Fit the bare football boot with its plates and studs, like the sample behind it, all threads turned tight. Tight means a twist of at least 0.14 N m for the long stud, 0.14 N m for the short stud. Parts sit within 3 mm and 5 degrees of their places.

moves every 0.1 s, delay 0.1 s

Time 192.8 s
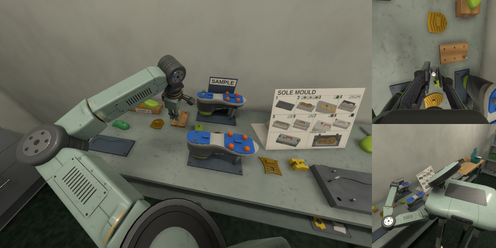C544 R489594361498596527528475593017e421561292 E488545

R517470456491500498500
R521474458487500498500
R527480463486499499500
R532486469487499499500
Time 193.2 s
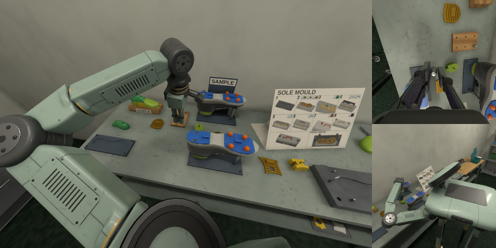C544 R497583343499599513527488596017e424549291 E488545

R529492478489499499500
R522496485491500499500
R513498492
R506499497498500500500
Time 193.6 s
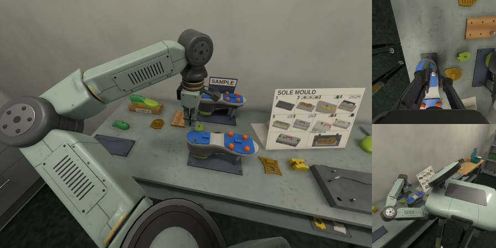C544 R507581336500600501526499597017e429545297 E488545

hold
hold
hold
R506507499
R512513497
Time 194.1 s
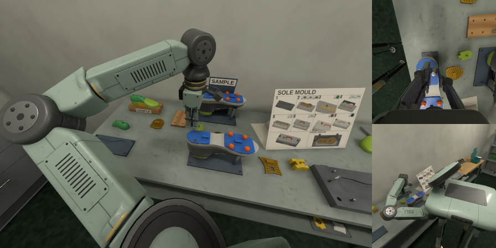C544 R507581336500600500526500597017e430545298 E488545

R511514497
R507512498
R503509499
R501507500
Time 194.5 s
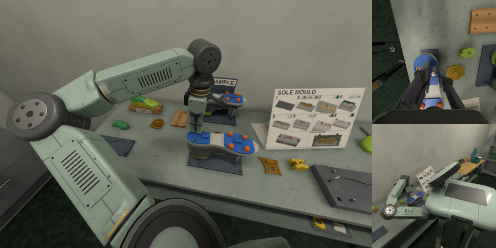C544 R511586335500600500526500597017e431545300 E488545

R501505500
R500504500500503500500
R500502500500523500500
R501502500500545499500e499511505
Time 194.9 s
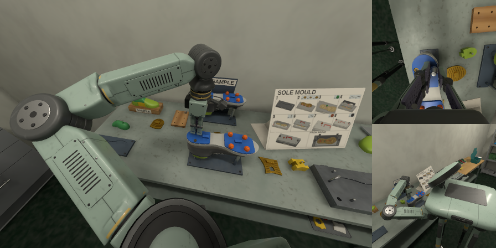C544 R511588335500600500527500596017e431546300 E488545

R501502500499556499500e500506503
R501502499500557500500e500502501
R500502499500557500500e500502501
R500502499500557500500e500501500
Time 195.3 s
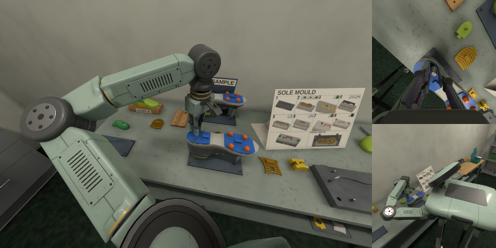C544 R511589335500600500589500545017e431550302 E488545

R500502499500557500500e500501500
R500502499499558500500e500500500
R500502499499558500500e501504503
R500501499500554500500
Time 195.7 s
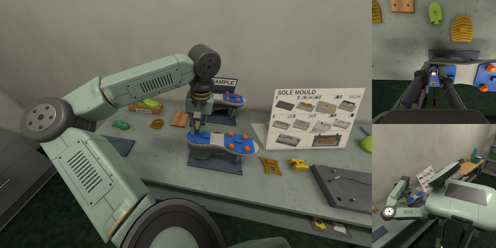C544 R511589335500600500593500464017e430550302 E488545

R500499499500535500500
R500497500
R500496500500503500500
hold
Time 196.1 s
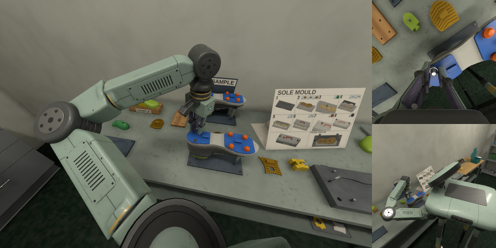C544 R511589335500600500571500430017e431554304 E488545

hold
R500500500
hold
hold
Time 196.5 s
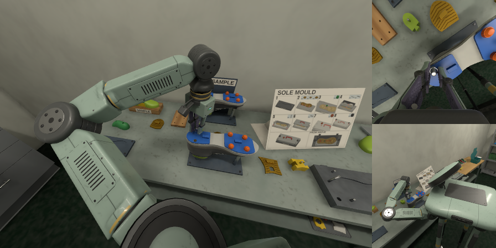C544 R511589335500600500571500430017e431554304 E488545

hold
R500498500500477500510
R500497500500453500506
R500498500500443500500e500469482
R500501499499443500500
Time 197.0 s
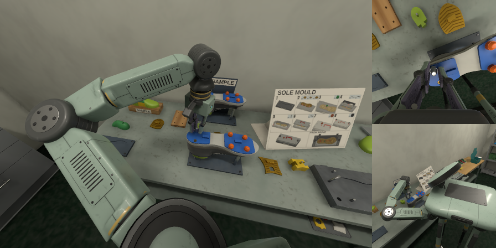C544 R511588335500600500594500466023e431546300 E488545

R500502500500444500500e501480488
R500501501500443500500e500491494
R500502500500444500500e499500499
R500502500500443500500e499505502
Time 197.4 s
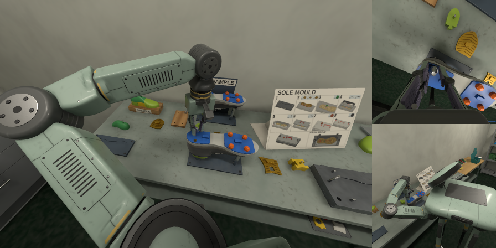C544 R511588335500600500593500537023e431540296 E488545

R500502500500443500500e499500500
R500501500500450500477e499502501
R500501500500489500500
R500501500500531500500
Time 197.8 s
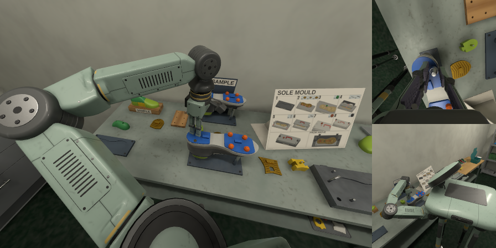C544 R511589335500600500535500594021e431543298 E488545

R500500500500553500500e499525514
R500500500500557500500e500514508
R500500500500558500500e500504502
R500500500500556500500e500504502
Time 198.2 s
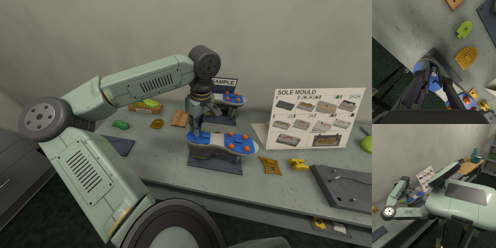C544 R511589335500600500589500545017e430549301 E488545

R500500500500558500500e500501501
R500500500500557500500e499497498
R500500501500556500500e499501500
R500500501500550500510
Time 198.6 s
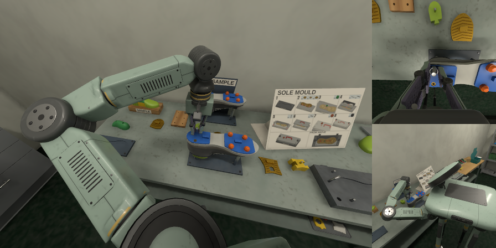C544 R511589335500600500597500474017e430550302 E488545

R500500501500512500505
R500500500500469500500e499483490
R500500499500447500500
R500499499500442500500
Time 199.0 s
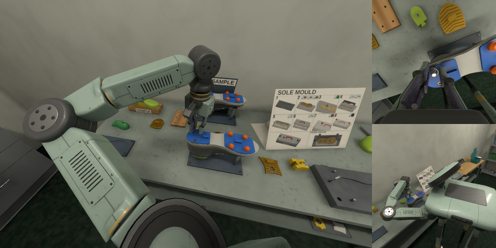C544 R511589335500600500594500465022e430545299 E488545

R500500500500442500500e501483490
R500500501500442500500e500496497
R500500500500443500500e499501500
R500500500500444500500e499501500
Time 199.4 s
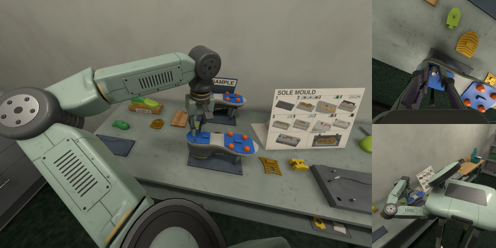C544 R511589335500600500593500538022e431541297 E488545

R500500500500442500500e500500500
R500501500500450500478e500499499
R500500500500489500500
R500500500500532500500
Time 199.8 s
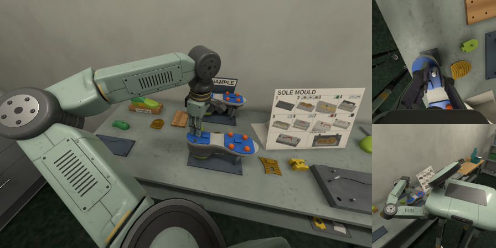C544 R511589335500600500535500594021e431542297 E488545

R500500500500553500500
R500500499500558500500e500517510
R500500500500557500500e500508504
R500500500500557500500e500502501
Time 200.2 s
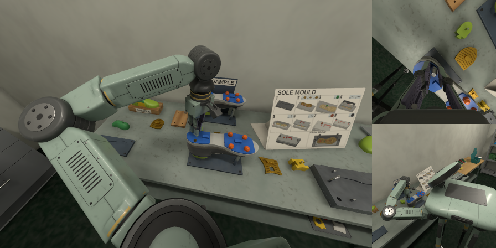C544 R511589335500600500584500554017e430549301 E488545

R500500500500557500500e499501500
R500500500500557500500e500500500
R500500500500558500500e500499499
R500500500500550500510
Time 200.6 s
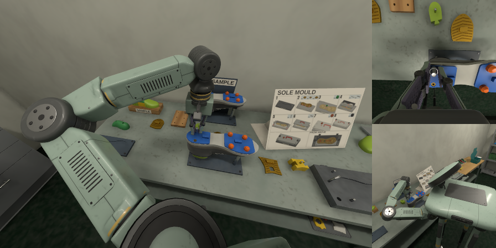C544 R511589335500600500593500464017e430550302 E488545

R500500500500512500506e500498499
R500500500500469500500
R500499500500447500500
R500499500500443500500
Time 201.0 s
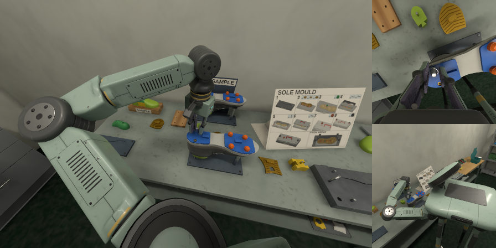C544 R511589335500600500594500465023e431545299 E488545

R500500500500443500500e501484490
R500500500500443500500e499499499
R500500500500443499500e499506503
R500500500500443500500e499499499
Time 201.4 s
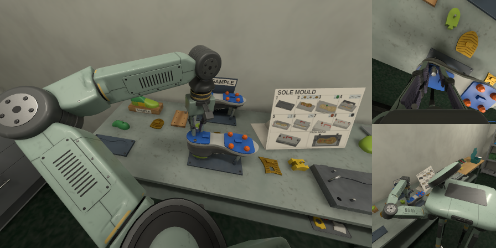C544 R511589335500600500593500537023e431541297 E488545

R500501500500443500500e500499499
R500500500500451500477e500502501
R500500500500490500500
R500500500500532500500
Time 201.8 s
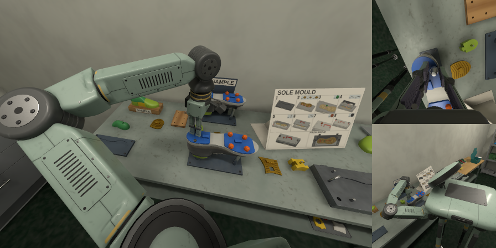C544 R511589335500600500535500594021e431543298 E488545

R500500500500553500500
R500500500500557500500e500516509
R500500500500557500500e500503502
R500500500500557500500e499499499
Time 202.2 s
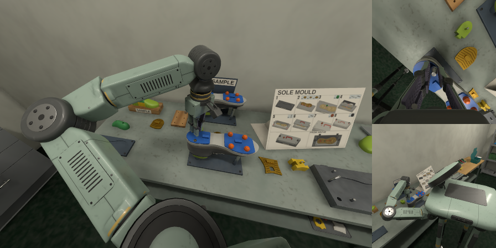C544 R511589335500600500584500553017e430550302 E488545

R500500500500556500500e500498499
R500500500500557500500e500499499
R500500500500557500500e500504502
R500500500500553500500
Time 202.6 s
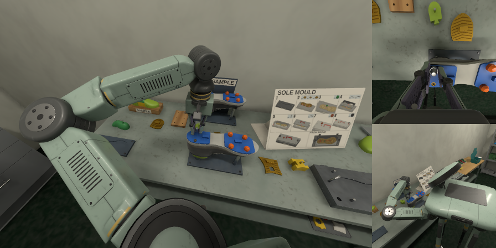C544 R511589335500600500593500464017e430550302 E488545

R500500501500534500500
R500500501500514500500
hold
hold
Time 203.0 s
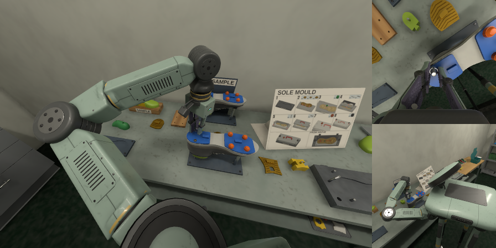C544 R511589335500600500571500429017e431554304 E488545

R501500500500476500510e498486492
R501500500500452500505
R500500500500442500500
R500500500500442500500
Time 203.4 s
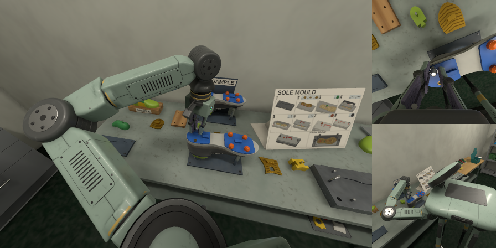C544 R512589335500600500589500455022e431549301 E488545

R499500501500443500500e501482489
R500499500500442500500e500494496
R500500500500443499500e500497497
R500500500500443500500e499499499
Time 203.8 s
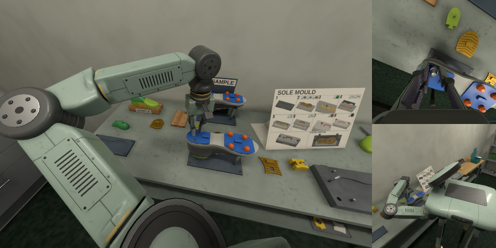C544 R511589335500600500589500546022e431541297 E488545

R500500500500442500500e499502501
R500500500500450500478e500502501
R500500500500490500500
R500500500500532500500
